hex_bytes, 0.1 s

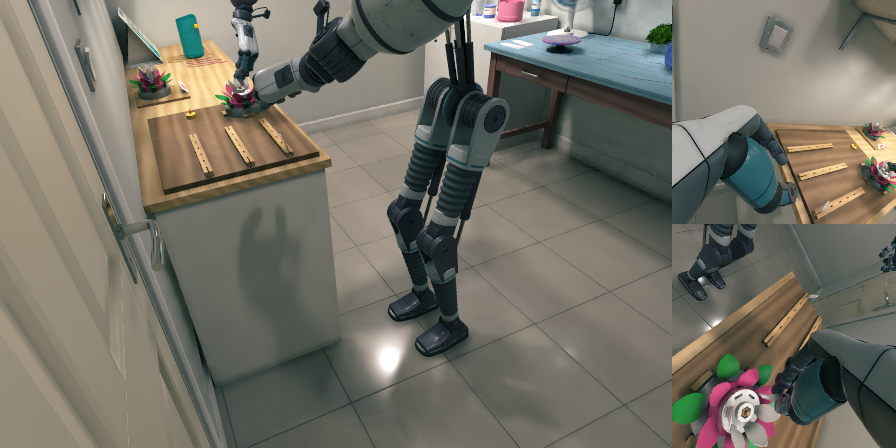R -370 428 1617, -49 87 8, 38 29 -88, 0, tips 21 48 153, 34 64 155, 9 67 154. L -148 318 995, -10 57 82, 96 -14 22, 16, tips 22 -32 153, 23 -83 155, 9 -55 92. Base. Camera 1398, -4 56 83, 100 7 0

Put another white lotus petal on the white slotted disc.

8157FB83F80D824810FFF800800800800800800800800800800800800800800800DC6800800800800800800800800800800800800
